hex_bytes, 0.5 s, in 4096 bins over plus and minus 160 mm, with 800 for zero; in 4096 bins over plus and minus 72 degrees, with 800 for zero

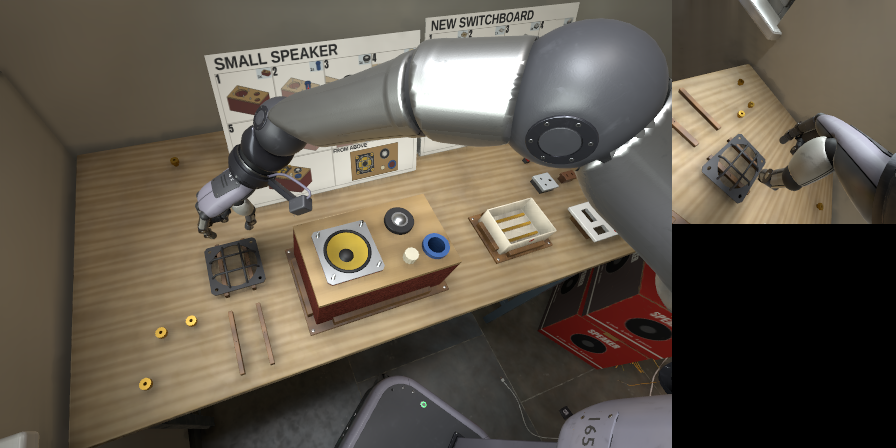R -124 473 268, 0 100 -1, -94 0 -35, 28, tips 13 10 105, 13 66 105, 5 37 62, -8 34 55. Base. Camera 630, 8 85 52, 100 -9 0

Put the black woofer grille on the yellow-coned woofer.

7E182BADF80B7F8806A1280080080080080080080E8007FE800800800800800800
